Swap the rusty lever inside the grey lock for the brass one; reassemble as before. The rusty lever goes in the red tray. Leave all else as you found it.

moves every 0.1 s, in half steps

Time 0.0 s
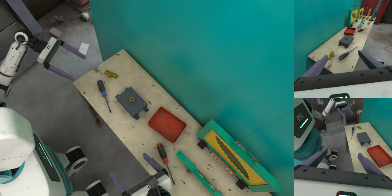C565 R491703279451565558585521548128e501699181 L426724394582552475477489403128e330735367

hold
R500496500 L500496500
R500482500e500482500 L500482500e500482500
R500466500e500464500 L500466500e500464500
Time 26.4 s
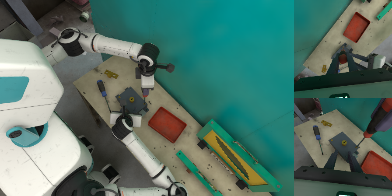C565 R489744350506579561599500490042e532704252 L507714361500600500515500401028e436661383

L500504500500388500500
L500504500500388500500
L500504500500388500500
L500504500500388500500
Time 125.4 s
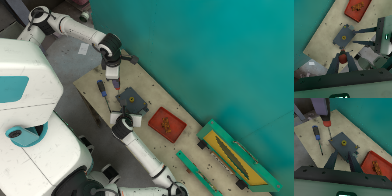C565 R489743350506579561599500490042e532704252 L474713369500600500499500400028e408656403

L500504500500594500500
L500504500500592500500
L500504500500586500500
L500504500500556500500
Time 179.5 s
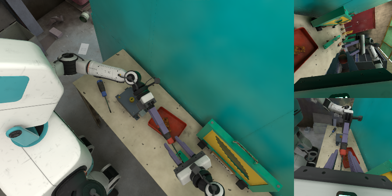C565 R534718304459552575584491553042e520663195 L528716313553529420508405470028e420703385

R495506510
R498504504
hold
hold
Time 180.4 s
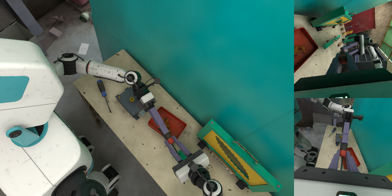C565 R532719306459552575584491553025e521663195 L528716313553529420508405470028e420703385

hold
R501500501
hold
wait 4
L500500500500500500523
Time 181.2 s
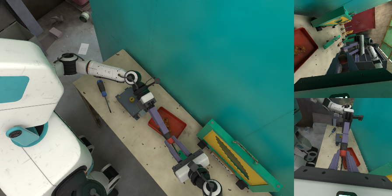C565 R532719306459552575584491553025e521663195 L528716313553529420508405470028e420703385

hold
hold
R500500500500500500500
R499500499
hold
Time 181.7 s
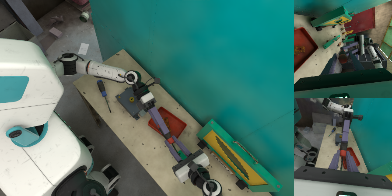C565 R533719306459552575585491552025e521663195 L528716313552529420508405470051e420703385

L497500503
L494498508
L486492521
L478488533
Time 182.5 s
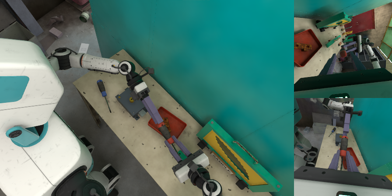C565 R532720306459552575585491553025e521663195 L521713323553529420508405470064e412701392

R501530486492506500500 L494496511
R499550474487510498500
R499566466483516499500
R499580457479518497500
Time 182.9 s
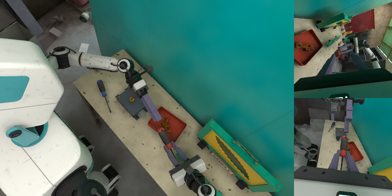C565 R533728302464557573588494548025e519661193 L520712325553529420508405470064e411701392

R499586457479518497500
R499582460480516499500
R500570470485512498500
R500554482490506498500
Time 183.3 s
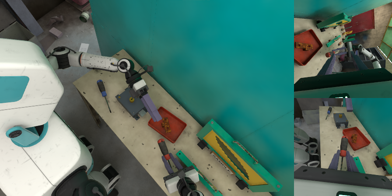C565 R532747293474569568593499536025e518660193 L520712325553529420508405470064e411701392

R499536490494502500500
R502520496
R500510500
R500504500
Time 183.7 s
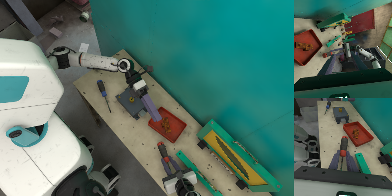C565 R532753292475571566594500535025e519661194 L520712325553529420508405470064e411701392

hold
hold
hold
R500504500
R500510500
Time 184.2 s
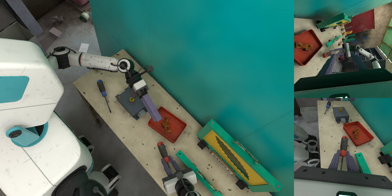C565 R533753292475571566594500535025e519662194 L520712325553529420508405470064e411701392

R499516499
R499520499
R500520500
R500516500
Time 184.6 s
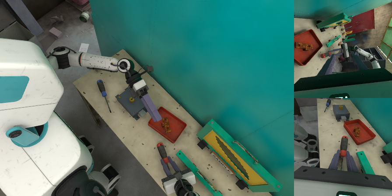C565 R532757292475571566594500535025e521663195 L520712325553529420508405470064e411701392

R500510500
R500506500500500500511
hold
hold
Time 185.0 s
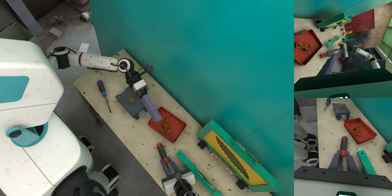C565 R532759292475571566594500535025e521664195 L520712325553529420508405470064e411701392

hold
hold
hold
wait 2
R500496500
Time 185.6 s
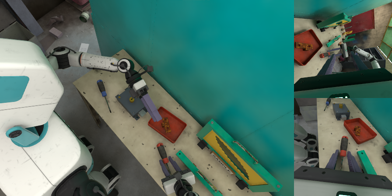C565 R532759292475571566594500535036e521664195 L520712325553529420508405470064e411701392

R500488500
R500476500
R499466499499500499520
R493452493e478478479
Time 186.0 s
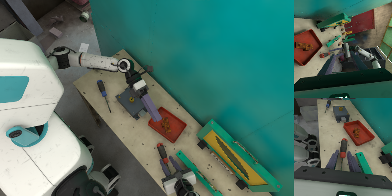C565 R532753291476571566594500535036e520662194 L520712325553529420508405470064e411701392

R484442485
R473434476
R463434468
R463438468501498501500
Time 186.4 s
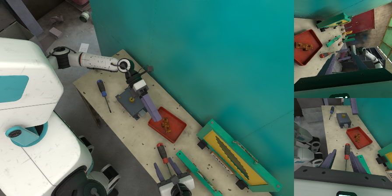C565 R526739285476571566594499535056e510653187 L520712325553529420508405470064e411701392

R467448473
R477462480 L500500500
R486478488
R493490495
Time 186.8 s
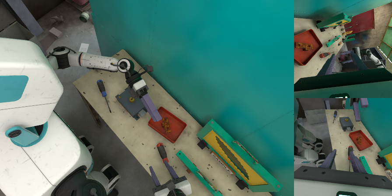C565 R521732282475571566594500535056e502646183 L520712325553529420508405470064e411701392

R499498499
hold
hold
hold
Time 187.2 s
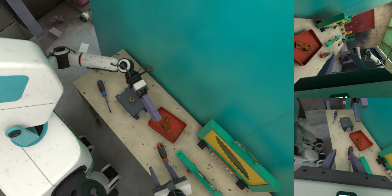C565 R521731282475571566593500536056e501646183 L520712325553529420508405470064e411701392

hold
hold
hold
hold
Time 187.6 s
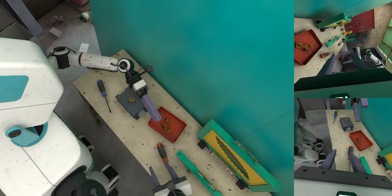C565 R521731282475571566593500536056e502646183 L520712325553529420508405470064e411701392

done
